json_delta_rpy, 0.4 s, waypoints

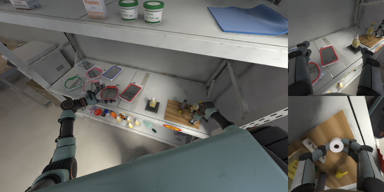R 330 -506 28, 0 0 -100, -50 86 0, 26, tips 0 -22 145, 12 21 146, -12 21 146. L 599 121 282, 42 -87 -25, -91 -40 -14, 126, tips 0 75 145, 12 -74 147, -12 -74 147. Base. Camera 124 -20 833, 57 -15 -81, -25 -97 0

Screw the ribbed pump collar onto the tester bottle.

{"right": {"position": {"x": 14.9, "y": 14.2, "z": 33.6}, "rotation": {"roll": 0.1, "pitch": -0.3, "yaw": -0.4}, "grip": 0.09, "thumb": {"thumb_x": 0.0, "thumb_y": 9.3, "thumb_z": -3.1}, "index": {"index_x": 0.0, "index_y": -8.2, "index_z": -2.1}, "middle": {"middle_x": 0.0, "middle_y": -6.3, "middle_z": -2.1}}, "left": {"position": {"x": 0.0, "y": 0.1, "z": 0.0}, "rotation": {"roll": 0.0, "pitch": -0.1, "yaw": 0.0}}}
